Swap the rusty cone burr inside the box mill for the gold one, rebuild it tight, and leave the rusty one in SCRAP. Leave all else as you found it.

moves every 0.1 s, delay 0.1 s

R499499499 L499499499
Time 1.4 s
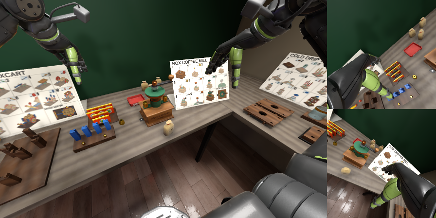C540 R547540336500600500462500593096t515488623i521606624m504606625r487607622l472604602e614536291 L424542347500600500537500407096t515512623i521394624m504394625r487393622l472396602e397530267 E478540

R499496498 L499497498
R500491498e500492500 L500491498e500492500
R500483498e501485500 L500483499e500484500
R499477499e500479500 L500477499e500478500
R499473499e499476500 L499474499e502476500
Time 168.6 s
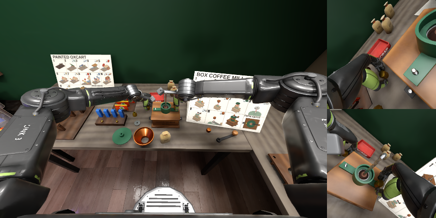C547 R517613358499600500513500599026t516526624i524566625m507567625r490540561l479539555e585546305 L474635379500600500466500406029t515475624i524431625m507431625r490460566l479461560e413559305 E500547

R499498499500551499500i500496500m500495500r500500505
R500499498499540499500i500496500
Rt500501500i499500500m501500500
R501499499500498500500t501506499i499498500m500497499r500500499l501500499
R501499499500475500500t501512497i499495499m499494498r500500497l501500497
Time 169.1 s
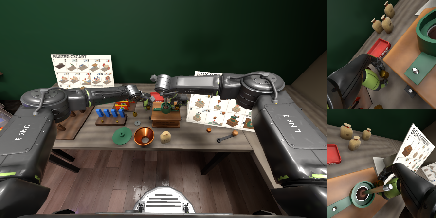C547 R517612358499600500580500561021t515528624i524564625m507564625r490540566l478539560e567549310 L474635379500600500466500406029t515475624i524431625m507431625r490460566l479461560e414559305 E500547

R501499499500458500500t501508498i500496499m499496498
R501499499500448500500t500509497i500496498r500500497l501500497
R501499499500443500500t500510497i500495498m500496498r500500497l501500497
R501499499500443500500t500512496
R500499499500446500500t500514496i499493498m500494498r500500497l500500498e535497483
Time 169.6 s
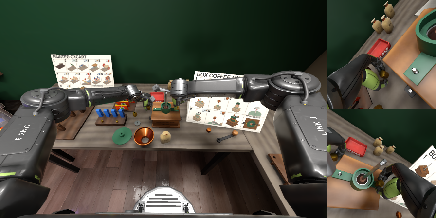C547 R517613358500600499515501599018t516530624i524563625m506562624r490540562l479539556e584547305 L474635379500600500466500406029t515475624i524431625m507431625r490460566l479461560e414559305 E500547

R500499499501451501500r500500497l500500498
R500499499500458501500t499513497e515496491
R500499499500475501500t500506499i499497499m500497499r500501500
R500499500501496501500t500499500i500501500m500501500r500500502l500500501
R500499499500517500500t500497500i500503500m500503500
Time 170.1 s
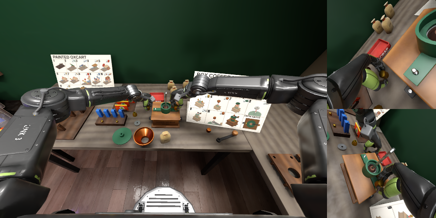C547 R517612358500600500440500580017t516531624i524563625m506562625r491540559l479539553e595545299 L474635379500600500466500406029t515475624i524431625m507431625r490460566l479461560e413559305 E500547

R500499499500532500500t500497500i500503500m500504500
R500499500500542500500i500502500
R499499500500551500500i500502500m500502500r500500501l501500501
R499499499500557500500t499499500i500502500m500502500r500500502l500500502
R499498499501559500500t499498500
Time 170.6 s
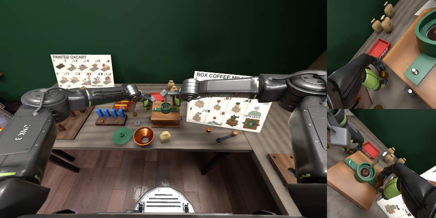C547 R517613358499600499497500600024t517527624i524566625m506566625r491540561l479539554e587544304 L474635379500600500466500406029t515475624i524431625m507431625r490460566l479461560e413560305 E500547

R499498499500556499500t498504501i500497501m500496501r499501505l500500505
R499499499500549499500m500496501l500500504
R500500498500536499500t499505500i500496500m500496500
R501499498500514500500t500503499m500499499
R501499499499490500500t502509497i499496498m500496498r500500498l500500499
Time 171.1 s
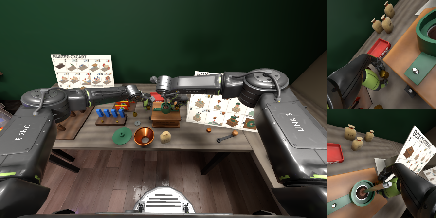C547 R517613358500600501579500562020t514529625i524564626m506564626r490541566l478539560e566547310 L474635379500600500466500406029t515475624i524431625m507431625r490460566l479461560e414559305 E500547

R501499499499469500500t502513496i499495498m500494497r500500497l501500497
R501498499500454500500t501510497i499496499m500495498
R501498499501446500500t500511497m500495498r500500497l501501497
R501499499500443500500t499512496i499495499m500494498r500500497
R501499499500444500500t499514496m500493498l501500498
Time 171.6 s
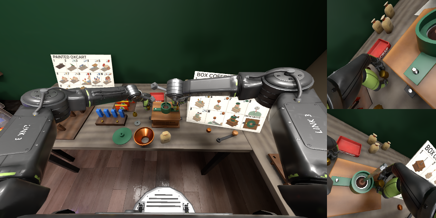C547 R517613358500600500530500595017t516531624i523562625m506563625r490540563l479539557e580545307 L474635379500600500466500406029t515475624i524431625m507431625r490460566l479461560e414559305 E500547

R501499499500447500500t499516495i499494498r500500497l500500498e532496484
R501499499500454501500l500500498
R500499499501461501500t499515495m500492497r500501497l500500498e513496492
R500498500501476501500r500501497l500501498
hold
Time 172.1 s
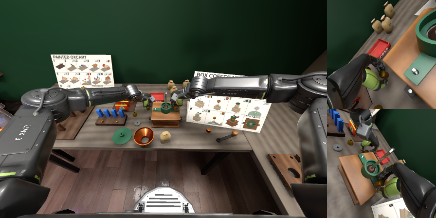C547 R517613358500600500443500582016t516532624i523562625m506563625r490541559l479540553e595543300 L474635379500600500466500406029t515475624i524431625m507431625r490460566l479461560e413560305 E500547

hold
Rt498515495r500501499l500501499
Rt499512497i499495499m500494498
R500499500500504500500t499505499i500498500m500498499
R501499500500509500500t500499500i500501500m500501500r500499500l500499501
R501499499500521500500t500497500i500503500m500503500e497508503
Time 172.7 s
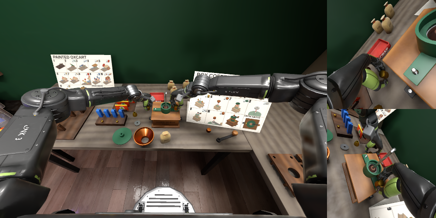C547 R517613358499600500439499579017t516531624i523562625m506563625r490542557l478542551e595543299 L474635379500600500466500406029t515475624i524431625m507431625r490460566l479461560e413560305 E500547

R500499500500534500500t500496500i500505500m500504500
R500499500500545500500e480508512
R499498499500553500500i500501500
R499499499500557500500
R499498499500558499500t500499500i500501500r500500503l501500502
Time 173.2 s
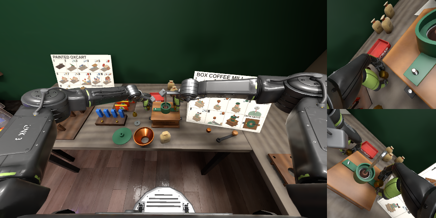C547 R517613358499600500502500600026t516526624i524567625m506568625r490541557l478541552e587546304 L474635379500600500466500406029t515475624i524431625m507431625r490460566l479461560e413560305 E500547

R499499498500555499500t499506500i500496500m500496500r500499509l501498507
R499499498500548499500t500501500
R500499498500531499500m500495500
R500499498500509500500i500496500m500495500
R501499498499486500500t500507499i500499500m500499499
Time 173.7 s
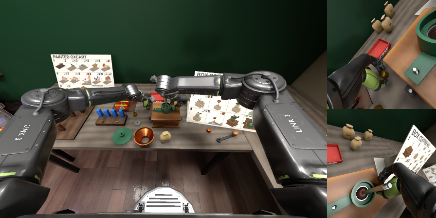C547 R517612358500600501579500561021t515527625i524563625m506564625r490540565l479539559e566549310 L474635379500600500466500406029t515475624i524431625m507431625r490460566l479461560e414559305 E500547

R501499499499465500500t501513497i499497499m500496498r500501498l501501498
R500499499500451500500t501515496i499496498m500496497r500500497
R501499499500445500500t500514496i499495498m500495498l501501497
R502499499500443500500t500514496i499494498m500494498r500500497
R502499499501444500500t500515495r500500497l500500498e540498482
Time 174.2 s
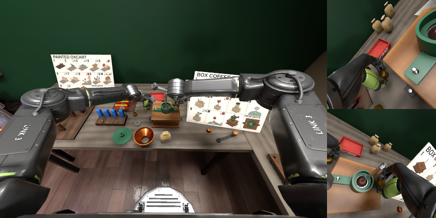C547 R517613358500600499526501597017t516531624i523562625m506563624r490540563l479540557e581546307 L474635379500600500466500406029t515475624i524431625m507431625r490460566l479461560e414559305 E500547

R502499499501448500500r500500497l500500498e530493484
R501500499500454501500t499515495r500500497l500500498
R501499500500465501500t499509497i499496498m500496498r500500499e508490494
R501499500501485501500t500502500i500499500m500499500r500500501l500500501
R500499500500506500500t500498500i500501500m500501500
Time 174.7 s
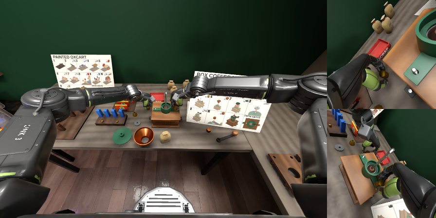C547 R517612358500600500440500580017t517531624i523562625m506563625r490540559l479540554e595542299 L474635379500600500466500406029t515475624i524431625m507431625r490460566l479461560e413560305 E500547

R501500500500525500500t500497500i500503500m500504500e496511504
R501500500500538500500t500497500i500504500m500504500
R500499500500547501500
R499497500501554500500
R498498499500558500500t500499500r500500501l500500501
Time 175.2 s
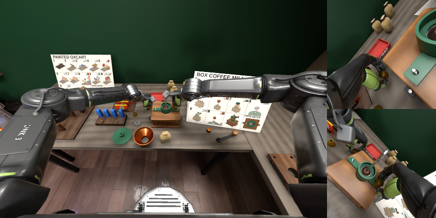C547 R517612358499600499487500599025t517527624i523566625m506567625r490540561l479540555e590544302 L474635379500600500466500406029t515475624i524431625m507431625r490460566l479461560e413559305 E500547

R498499499500558500500t498500500i500498500m500497500r500500505l500499505
R499499498500553499500i500497500m500496500
R500499498500544499500m500496500
R500499498499524499500i500497500m500496500
R500499498499502499500i500497500m500496500
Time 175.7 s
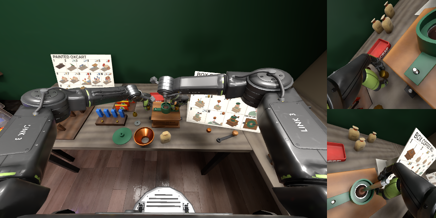C547 R517612358499600501576500565023t515526624i523564625m506564625r490540566l478539560e568547310 L474635379500600500466500406029t515475624i524431625m507431625r490460566l479461560e414559305 E500547

R501499499500479500500i500497500m500501500
R501499499500461500500t500505499i500501500m500499499l500500499
R501499498500449500500t501510498i499498499m500496498r500500498l501501498
R501500498500444500500t501516496i499495498m500493497r500500497l501500497
R500499499500443500500t501515496i499493498m500493497l501501497
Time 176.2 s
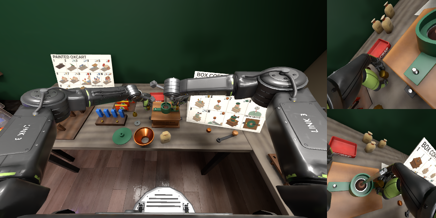C547 R517612358500600500540500592019t515529624i523563625m506562625r490540565l479539559e578545307 L474635379500600500466500406029t515475624i524431625m507431625r490460566l479461560e414559305 E500547

R500499499500445500500t500515496i499493498m500492497r500500497
R500499499500451501500i499493498r500500497l501500498e526496486
R500500499500458501500l500500498
R500499499500471501500t500508498i500496499m500495499r500500499l500500499e506496496
R500499499500490501500t500501500i500499500m500499500r500500501l500500501
